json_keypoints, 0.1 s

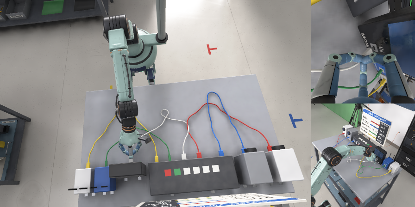R 711 -1 42, 62 -11 -78, 42 -79 45, 1, tips 0 -9 133, 5 3 131, -9 6 134. Base. Camera 846 165 948, -39 -3 -92, 8 99 -7
{"arm": {"points": [636.8, 11.5, 135.6, 706.9, 6.8, 37.8, 715.7, -9.4, 47.0], "thumb": [0.0, -9.2, 133.4], "index": [4.5, 3.0, 130.8], "middle": [-8.6, 5.8, 133.7]}, "base": [0.0, 0.0, 0.000]}

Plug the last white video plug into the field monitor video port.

{"arm": {"points": [638.6, 11.9, 134.3, 709.3, 6.7, 36.9, 717.8, -9.0, 46.0], "thumb": [0.0, -2.2, 128.4], "index": [-0.5, -0.1, 126.7], "middle": [0.4, -0.2, 126.7]}, "base": [0.0, 0.2, 0.000]}
